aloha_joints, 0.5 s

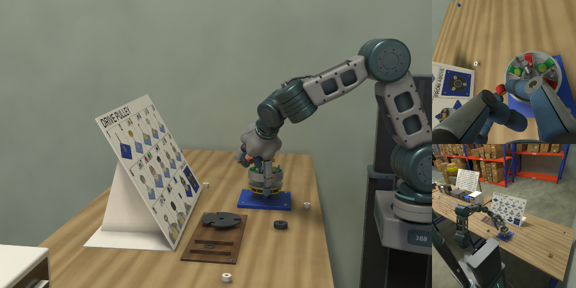R joints 14 62 17 109 55 28 -154, 67 -463 130, -67 -30 -68, 50 49 -71, 53, tips 0 29 121, 15 0 159, 0 100 154, -15 0 159. Torso joints 534. Base. Camera 1457 -275 473, -96 -20 -21, -21 98 1
[0.251, 1.080, 0.293, 1.899, 0.962, 0.491, -2.684, 0.33, 0.000, 0.029, 0.121, 0.015, 0.000, 0.159, 0.000, 0.100, 0.154, -0.015, 0.000, 0.159, 0.534, 0.000, 0.000, 0.000]

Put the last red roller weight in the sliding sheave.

[0.220, 1.115, 0.330, 1.978, 0.952, 0.351, -2.589, 0.33, 0.000, 0.029, 0.121, 0.009, 0.000, 0.157, 0.000, 0.101, 0.154, -0.009, 0.000, 0.157, 0.534, 0.000, 0.000, 0.000]
